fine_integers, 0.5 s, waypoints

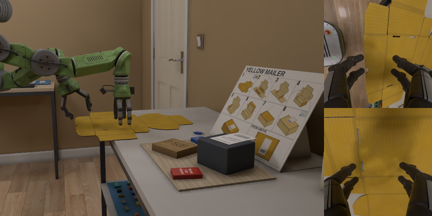R 584 -64 815, 1 0 -100, 0 100 0, 100, tips 18 -58 147, 18 58 147, -18 58 147, -18 -58 147. L 415 46 835, 38 0 -93, 93 0 38, 66, tips 18 41 147, 18 -41 147, -18 -41 146, -18 41 147. Base. Camera 350 -1451 1123, 28 94 -18, 96 -28 0
58406,-6355,81549,-21,31346,13,10001,1842,-5825,14660,1842,5776,14673,-1842,5817,14673,-1842,-5775,14673,41511,4596,83455,20076,20102,3949,6552,1842,4087,14655,1842,-4065,14684,-1842,-4101,14643,-1842,4081,14651,0,0,0

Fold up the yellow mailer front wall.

58188,-6685,78377,123,31414,9,10027,1842,-5806,14722,1842,5788,14704,-1842,5826,14661,-1842,-5789,14704,41699,4479,79425,20184,20040,3880,6552,1842,4124,14695,1842,-4103,14706,-1842,-4092,14669,-1842,4088,14676,-16,1,0
